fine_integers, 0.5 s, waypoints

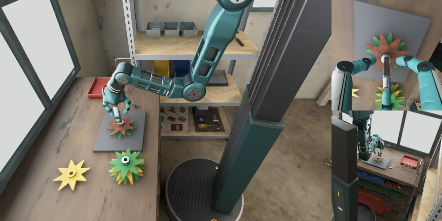R 473 73 922, -1 0 -100, -100 9 1, 49, tips 0 -35 153, 28 16 152, -28 16 152. Base. Camera 118 628 1518, 17 -72 -67, -97 -23 0
47323,7253,92235,21175,-23099,-72,4930,0,-3455,15256,2770,1599,15207,-2798,1615,15199,0,0,0

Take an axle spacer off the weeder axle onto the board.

47270,7401,90175,21194,-23142,3,4891,0,-3255,15256,2821,1655,15232,-2849,1672,15243,-11,0,-4
